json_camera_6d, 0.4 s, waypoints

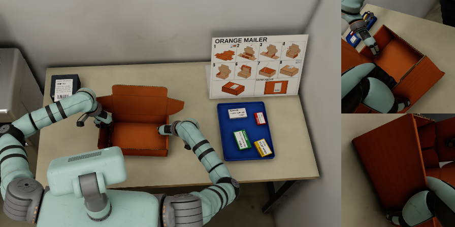R -19 74 1720, 4 0 100, -100 -1 4, 8, tips 13 29 104, 17 49 105, 4 49 105. L -284 54 1606, -32 44 84, -95 -15 -28, 0, tips 13 -28 104, 16 -38 104, 6 -39 105. Base. Camera 1572, 3 -47 -88
{"right": {"position": [-0.019, 0.074, 1.720], "rotation": [-0.012, 1.000, 0.004, -0.999, -0.012, 0.043], "gripper": 0.008, "thumb": [0.013, 0.029, 0.104], "index": [0.017, 0.049, 0.105], "middle": [0.004, 0.049, 0.105]}, "left": {"position": [-0.284, 0.054, 1.606], "rotation": [-0.005, 0.883, -0.470, -0.948, -0.154, -0.280], "gripper": 0.000, "thumb": [0.013, -0.028, 0.104], "index": [0.016, -0.038, 0.104], "middle": [0.006, -0.039, 0.105]}, "base": [0.000, 0.000, 0.000]}

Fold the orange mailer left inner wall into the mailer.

{"right": {"position": [-0.018, 0.076, 1.726], "rotation": [-0.009, 1.000, 0.016, -0.999, -0.010, 0.045], "gripper": 0.000, "thumb": [0.013, 0.033, 0.103], "index": [0.017, 0.048, 0.105], "middle": [0.004, 0.049, 0.105]}, "left": {"position": [-0.230, 0.051, 1.601], "rotation": [-0.004, 0.882, -0.471, -0.929, -0.178, -0.324], "gripper": 0.000, "thumb": [0.014, -0.044, 0.098], "index": [0.016, -0.031, 0.100], "middle": [0.004, -0.032, 0.101]}, "base": [0.000, 0.000, 0.000]}
